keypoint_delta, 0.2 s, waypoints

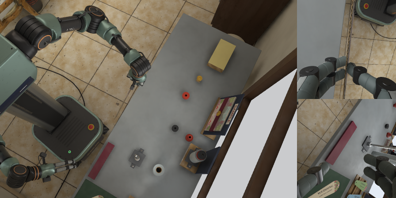R -367 1252 36, 64 75 18, 71 -66 23, 56, tips 0 -37 146, 12 36 147, -12 36 147. L -59 1264 472, -13 99 8, -90 -16 40, 0, tips 0 7 145, 12 -5 146, -12 -7 146. Base. Camera 2189, 1 96 28, 100 -1 0

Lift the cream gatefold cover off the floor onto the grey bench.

R500500501497502498503496501t500500500i500500500m500500500 L500500501500500499500500499t500478487i500522487m500518491 B505500463
